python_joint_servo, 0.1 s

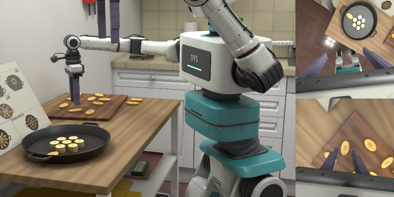R joints 79 74 -71 77 85 -97 0, 449 -544 70, 0 0 -100, 4 -100 0, 49. L joints 147 -14 -136 38 -15 109 -140, 440 -19 405, 0 0 -100, 0 -100 0, 128. Torso joints 341. Base. Camera 804 1228 556, -36 -90 -26, -93 37 -1
right.servo_j([1.380, 1.299, -1.244, 1.347, 1.490, -1.699, -0.008])
right.gripper.move(0.049)
left.servo_j([2.571, -0.237, -2.365, 0.662, -0.253, 1.900, -2.449])
left.gripper.move(0.128)
torso.move(0.341)
base.move(0.000, 0.000, 0.000)

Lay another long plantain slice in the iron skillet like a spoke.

right.servo_j([1.323, 1.298, -1.258, 1.348, 1.483, -1.632, 0.012])
